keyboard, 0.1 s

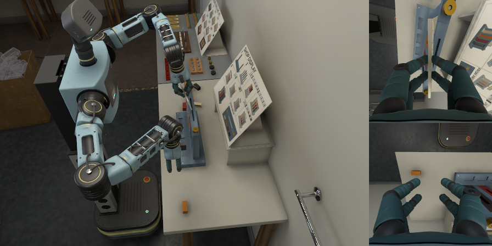R -79 939 651, -1 100 0, -10 0 99, 38, tips 19 -27 131, 19 27 131, -19 27 131, -19 -27 131. L -34 868 1009, 17 99 0, 95 -16 28, 0, tips 18 7 131, 19 -8 131, -19 -8 130, -19 7 130. Base. Camera 1180, -3 73 68, 100 4 0

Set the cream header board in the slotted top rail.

R> x1 L> d1 f2 s7 k1 e2
